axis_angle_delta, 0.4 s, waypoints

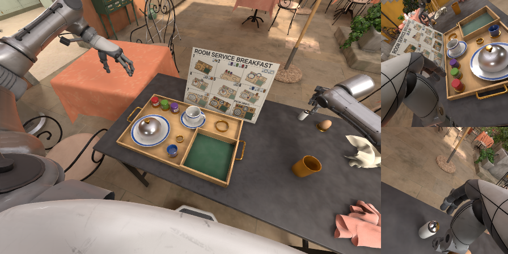R 775 -451 911, -1 0 -100, 96 -28 -1, 55, tips 13 15 134, 25 87 135, 7 87 135, -11 44 72. L 629 491 1052, 0 0 -100, -16 99 0, 95, tips 10 5 134, 26 -106 136, 6 -107 135, -11 -44 71. Base. Head 14 54. Camera 127 19 1458, 56 14 -82, 25 -97 0

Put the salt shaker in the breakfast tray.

right position: -0.1 0.1 -0.2; rotation: -0.41 -0.56 0.72 0.9; gripper: 5.5; thumb: -0.1 -0.1 0.0; index: 0.0 0.1 0.0; middle: 0.0 -0.1 0.0; ring: 0.0 0.0 0.0
left position: 0.0 0.0 0.0; gripper: 9.6; thumb: 0.0 0.0 0.0; index: 0.0 -0.1 0.0; middle: 0.0 0.0 0.0; ring: 0.0 0.0 0.0
base: 0.0 0.0 0.0
